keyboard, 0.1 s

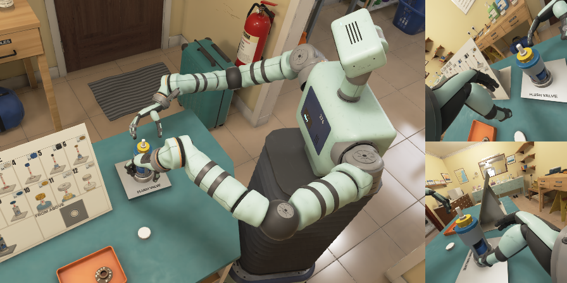R -71 975 822, 16 47 -87, -98 0 -18, 68, tips 12 -1 104, 18 80 105, 4 80 105. L -59 920 625, 0 100 0, 95 0 -31, 52, tips 13 -7 104, 17 -71 106, 4 -71 105. Base. Camera 1105, 11 76 64, 99 -15 0

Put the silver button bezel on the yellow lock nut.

R> d6 f5 w4 i4 L> d1 f9 s9 q4 x1
